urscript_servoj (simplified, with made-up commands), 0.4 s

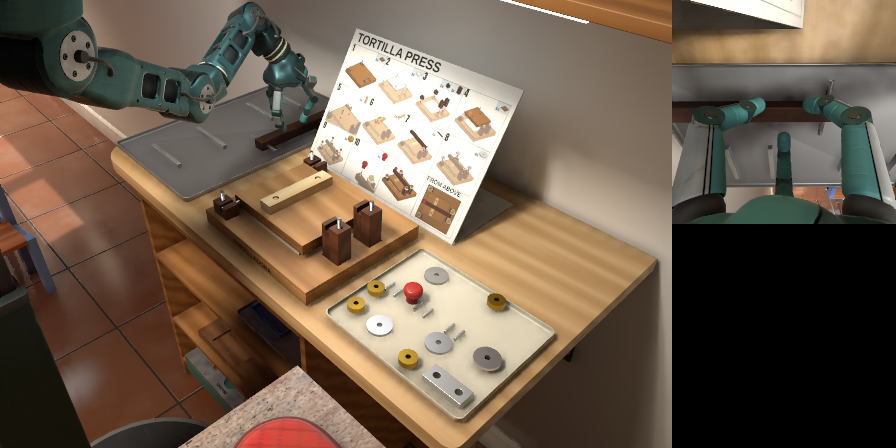R joints -24 51 58 -34 -85 -126, 657 180 60, 0 -1 -100, -82 57 0, 52, tips 0 -34 153, 30 17 153, -30 17 153. Torso joints 660. Base. Camera -172 -780 723, 57 55 -61, 69 -72 -1
servoj([-0.4172, 0.8933, 1.0044, -0.5925, -1.4888, -2.1959])
rq_move(165)
set_thumb([0.000, -0.034, 0.153])
set_index([0.030, 0.017, 0.153])
set_middle([-0.030, 0.017, 0.153])
set_torso([0.660])
set_base([0.000, 0.000, 0.0000])

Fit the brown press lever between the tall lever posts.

servoj([-0.4139, 0.9351, 0.9132, -0.5896, -1.4484, -2.1698])
rq_move(164)
set_thumb([0.000, -0.035, 0.153])
set_middle([-0.030, 0.018, 0.153])
set_base([0.000, 0.000, -0.0005])
